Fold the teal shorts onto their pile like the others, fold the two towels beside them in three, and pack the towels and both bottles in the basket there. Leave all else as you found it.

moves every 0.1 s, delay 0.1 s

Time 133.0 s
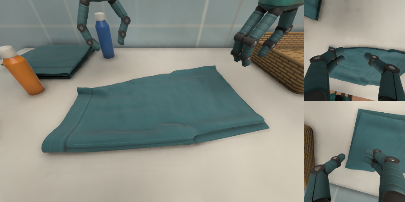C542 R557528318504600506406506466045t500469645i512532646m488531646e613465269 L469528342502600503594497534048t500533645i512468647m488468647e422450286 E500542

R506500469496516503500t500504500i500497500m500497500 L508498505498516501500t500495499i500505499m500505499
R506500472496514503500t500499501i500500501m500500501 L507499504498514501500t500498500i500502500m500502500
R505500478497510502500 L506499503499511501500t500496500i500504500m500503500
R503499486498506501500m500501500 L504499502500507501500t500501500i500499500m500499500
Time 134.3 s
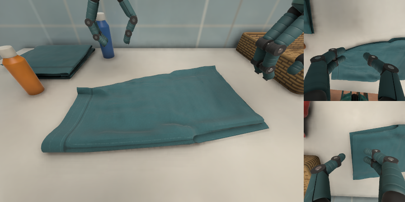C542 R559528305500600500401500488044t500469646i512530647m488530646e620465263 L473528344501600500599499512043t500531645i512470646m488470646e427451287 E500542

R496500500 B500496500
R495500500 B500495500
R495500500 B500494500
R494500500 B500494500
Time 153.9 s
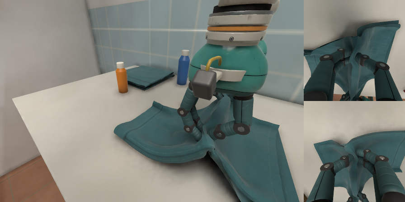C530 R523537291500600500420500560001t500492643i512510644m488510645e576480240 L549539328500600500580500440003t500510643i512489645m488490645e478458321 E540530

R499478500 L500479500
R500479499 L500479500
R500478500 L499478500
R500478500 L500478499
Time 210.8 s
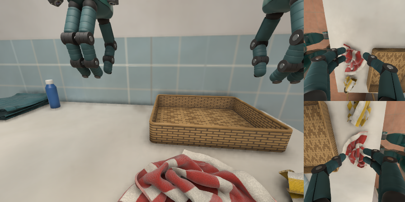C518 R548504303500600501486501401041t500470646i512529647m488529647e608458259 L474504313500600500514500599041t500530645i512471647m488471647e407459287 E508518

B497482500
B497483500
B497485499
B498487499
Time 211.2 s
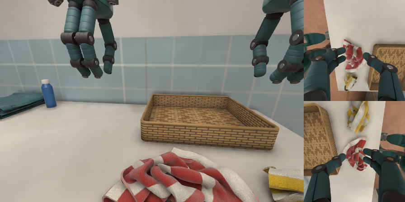C518 R548504303500600501486501401041t500470646i512529647m488529647e607458259 L474504313500600500514500599041t500530645i512471647m488471647e406459288 E508518

B498488500
B498490500
B499491500
B499493500
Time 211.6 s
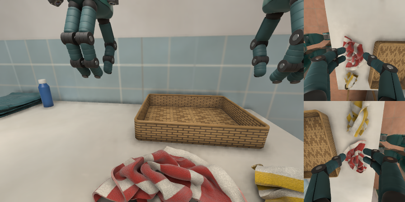C518 R548504303500600501486501401041t500470646i512529647m488529647e607458259 L474504313500600500514500599041t500530645i512471647m488471647e406459287 E508518

B499494500
B499496500
hold
B500499500
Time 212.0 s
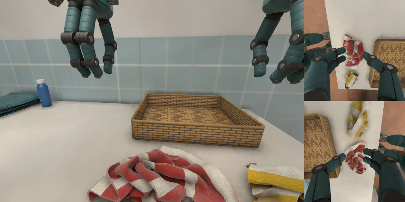C518 R548504303500600501486501401041t500470646i512529647m488529647e607458260 L474504313500600500514500599041t500530645i512471647m488471647e406459288 E508518

hold
hold
hold
hold
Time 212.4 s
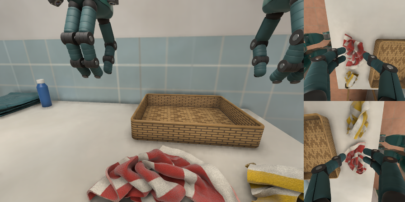C518 R548504303500600501486501401041t500470646i512529647m488529647e607458260 L474504313500600500514500599041t500530645i512471647m488471647e406459288 E508518

hold
E497510
E490536
E481567
E474589
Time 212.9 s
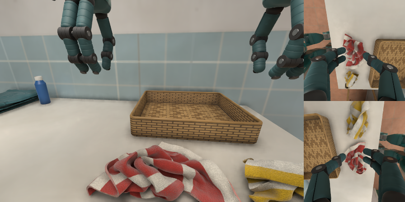C520 R547503304500600501488501401041t500470646i512529647m488529647e607457261 L473503313500600500513500599041t500530645i512471647m488471647e405458286 E507521

E473591
E479570
hold
hold
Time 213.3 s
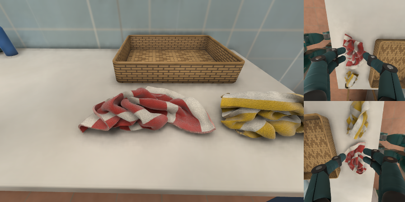C541 R538494311500600501499501400041t500470646i512529647m488529647e602449275 L463494312500600500502500600041t500530645i512471647m488471647e399450278 E501541

hold
hold
hold
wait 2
R499500499500503500500 L503500502500502500500
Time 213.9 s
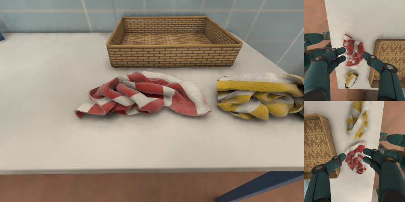C545 R537493312500600501501501400041t500470646i512529647m488529647e601448278 L462493312500600500500500600041t500530645i512471647m488471647e398448277 E500545

R498501497500508500500 L506500503500504500500t500499500i500501500m500501500
R497502496500512500500 L510501505500506500500
R496502495500515500500 L513503507500507500500
R496503495500516500500 L514504508500508500500m500501500
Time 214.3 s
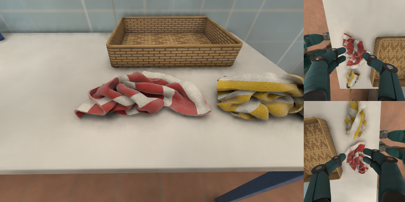C545 R536493311500600501490501400041t500470646i512529647m488529647e601448278 L464493313500600500506500600040t500529645i512472647m488472647e401449278 E500545

R496505495500516500500t500501500i500499500m500499500 L514505508500508500500
R496506495500517501500 L513506508500508500500t500496499i500503499m500503499
R496507495500517501500 L513507508500508500500t500499500i500501500m500501500
R497508495500517500500 L513508508500509500500t500497500i500503500m500503500
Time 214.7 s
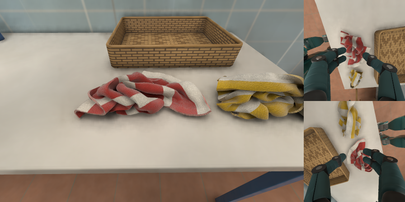C545 R534496309500600501463501407040t500471646i512528647m488528647e601449278 L471496317500600500519500598037t500527645i512473646m488473646e408450282 E500545

R496510495500516500500m500499500 L513509508500509500500t500500501i500501500m500501500
R496511495500516500500 L512510508501508500500t500497500i500502500m500502500
R496511495500516500500e500501500 L512511508501508499500t500499500i500500501m500500501
R497512496500516500500e500501500 L512512508500508499500m500501500
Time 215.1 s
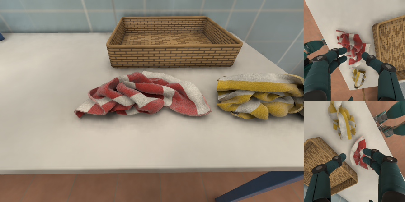C545 R533500306501600500441501419039t500471646i512528647m488528647e601450279 L476500321500600500532500595034t500526646i512475646m488475646e414453285 E500545

R497512497500517501500t500501500i500499500e500503500 L512513508500508500500t500499500i500501500
R497514496500517501500 L512514508500508500500t500501500
R497514496500516500500 L512514509500508500500t500499500m500501500
R497516496500516500500 L511515509500508500500
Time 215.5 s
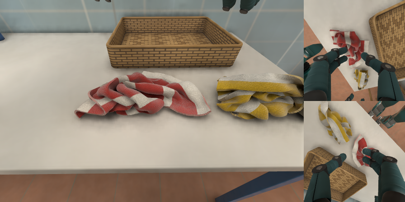C545 R531505305500600500424500434039t500472646i512528647m488527647e601451279 L481505324500600500542500591033t500525645i512475647m488475646e418455286 E500545

R497516496500517500500i500499500m500499500 L511516508500509500500t500499500m500499500
R497517496500517500500 L511517508500509500500t500496499i500503499m500502499
R497517497500516501500 L511517509501508500500t500499500i500502500m500502500
R497518497500516501500 L511517509501508500500t500497500i500502500
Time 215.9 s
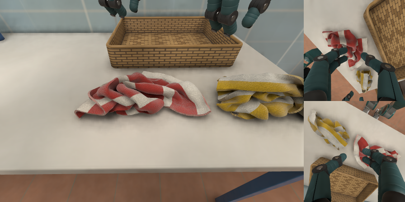C545 R530512303501600500410501456038t500472646i512527647m488527647e600455279 L486512328500600500553500585031t500524645i512476646m488476646e424459288 E500545

R497518496500516500500 L511517509500508500500t500500501
R497519497500515500500 L510518509500507500500
R497521497500512500500 L510520509500506499500t500501500
R497525497500507500500 L511526509
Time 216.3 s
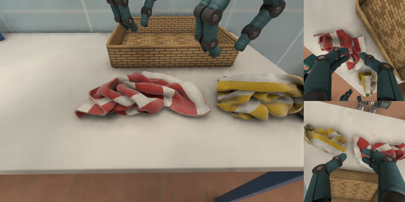C545 R529520302500600500402500478037t500472646i512527647m488527647e600459280 L490520332500600500563501578028t500522646i512478646m488478646e430462289 E500545

R498529497e498513502 L510530509501501500500
R498527498 L508526508
R499520499 L505519506
R499510500 L502509503
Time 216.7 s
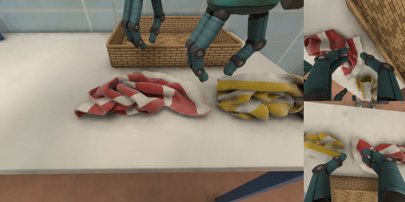C545 R528531300500600499401500485037t500472646i512527647m488527647e598464281 L494531336500600500565500576028t500523645i512478646m488478646e437468289 E500545

R500503499
L500500500
hold
hold
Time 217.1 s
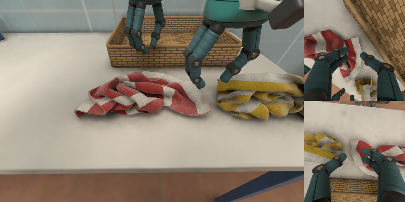C545 R527534300500600500401500484037t500472646i512526647m488527647e598466281 L495534336500600500565500576028t500523645i512478646m488478646e438469289 E500545

hold
R500503500 L500503500
R500507500 L500507500
R499512499 L501513500
R499514499 L501515501
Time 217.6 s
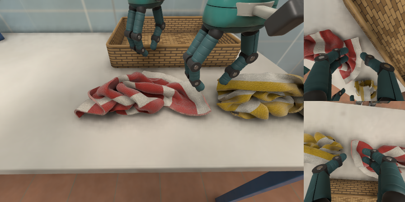C545 R527537300500600500401500484037t500472646i512527647m488527647e598468281 L495537336500600500565500576028t500523645i512478646m488478646e438471289 E500545

R499515499 L501516500
R500516500501499500500 L500516500
R500516499 L500517501
R499515499 L500516501
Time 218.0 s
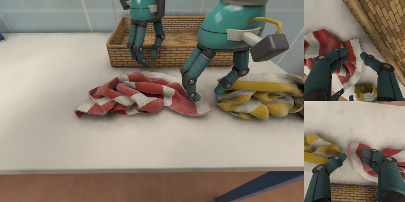C545 R527543300500600500401500484037t500472646i512526647m488527647e598471281 L495543336500600500565500576028t500523645i512478646m488478646e439474289 E500545

R499515499 L501516500
R500515499 L501516500
R500512499 L501513501
R500509499 L500509501
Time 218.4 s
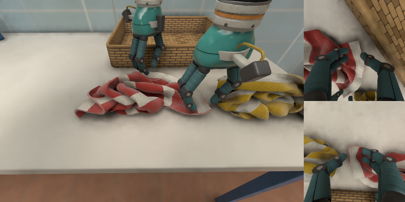C545 R527550299500600500401500484037t500472646i512526647m488527647e597475280 L496551337500600500565500576028t500523645i512478646m488478646e441478288 E500545

hold
R500502500
L500500500
hold
hold
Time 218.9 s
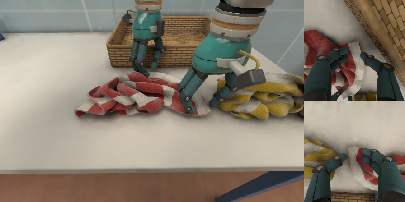C545 R527551299500600500401500484037t500472646i512526647m488527647e597476280 L496552337500600500565500576028t500523645i512478646m488478646e442479288 E500545

hold
hold
L499500500
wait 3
L500501500
R500501500 L500502500
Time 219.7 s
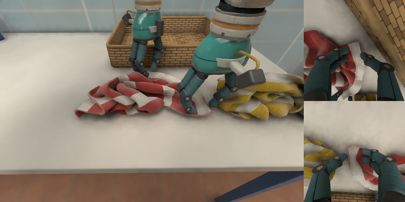C545 R527551299500600500401500484037t500472646i512526647m488527647e597476280 L495552337500600500565500576028t500523645i512478646m488478646e441479288 E500545

R500503500 L500503500
R500503500 L500503500
R500503500 L500503500
R499503500 L500503500
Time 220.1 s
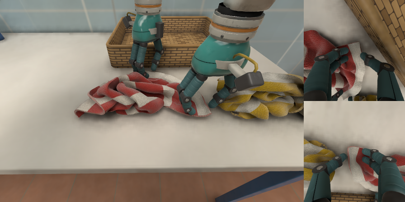C545 R527552299500600500401500484037t500472646i512526647m488527647e597477280 L495553337500600500565500576028t500523645i512478646m488478646e442480288 E500545

R499503500 L500503500
R500502500 L500502500
R501502500 L500502500
R500503500 L500503500
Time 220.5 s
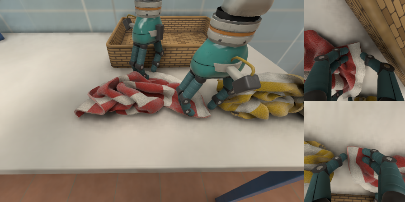C545 R527553299500600500401500484037t500472646i512526647m488527647e596477280 L495554337500600500565500576028t500523645i512478646m488478646e442480288 E500545

R500503500 L500503500
R500503500 L500503500
R500503500 L500503500
R500503500 L500503500
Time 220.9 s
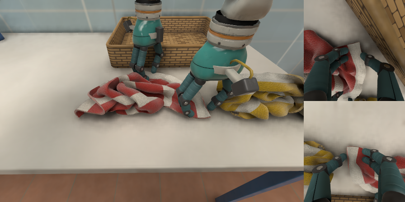C545 R527554299500600500401500484037t500472646i512526646m488526647e596478280 L495556337500600500565500576028t500523645i512478646m488478646e442481287 E500545

hold
hold
Rt500503500i500498501m500498500 Lt500498500i500502500m500502500
R501503500t500507498i500496499m500496499 L500502501t500495498i500503499m500503499
Rt500513496i500492498m500491498 Lt500490497i500507498m500507498
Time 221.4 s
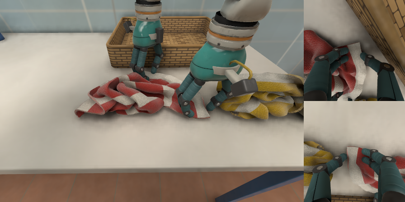C544 R526554300499600500401499483035t500473646i512525646m488525646e596478280 L495556337500600500565500576026t500522645i512479646m488479646e442481287 E500545

Rt500515495i500489497m500488497 Lt500487495i500509497m500510497
Rt500512496i500490498m500489498 L501502500t500488496i500510498m500510498
R501501500t500509497i500491498m500491498 Lt500490497i500509498m500509498
Rt500504500i500495500m500495500 Lt500496499i500505499m500505499
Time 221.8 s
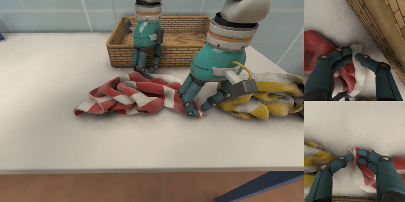C545 R527555299500600500401500484007t500489641i512514644m488513644e596478280 L495556336500600500565500576002t500508640i512489643m488489643e442481287 E500545

R500502500t500499502i500499501m500499501 L500501501t500500502i500502501m500502501
Rt500497503i500501502 L500502501t500502502i500499501m500500501
Rt500497502m500501501 Lt500503502i500499501m500499501
R501503500t500497502i500502502m500502502 L500503500t500503502i500499501m500499501
Lt500503502i500498502m500498502
Rt500498501 Lt500503502
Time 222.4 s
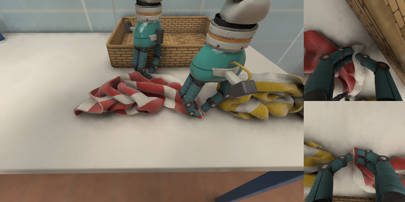C544 R527555299500600501401500484009t500486644i512512645m488512645e596478280 L496556337500600500565500576006t500512644i512489645m488489645e443481287 E500545

Rt500498501i500503502m500503502 Lt500503501i500497501m500497501
Rt500496501i500505502m500505502 Lt500504501i500496502m500496502
R501502500t500495501i500506502m500506502 Lt500505501i500495502m500495502
Rm500507502 Li500494502m500495502
Ri500507502m500507502 L499502500i500494502m500494502
R499502500i500504502m500504502 Lt500499500i500496502m500496502
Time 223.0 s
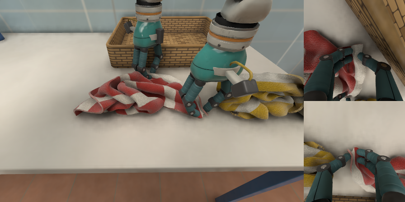C544 R527555299500600500401500484016t500481645i512514645m488514645e596478280 L496556337500600500565500576012t500517645i512488645m488488645e443481287 E500545

Rt500504499i500500501m500500501 Lt500496499i500500501m500499501
R499502500t500508497i500496499m500496499 Lt500492497i500504499m500503499
Rt500512496i500494498m500494498 Lt500490496i500506498m500505499
Rt500511496i500493498m500493498 Lt500491496i500506498m500506498
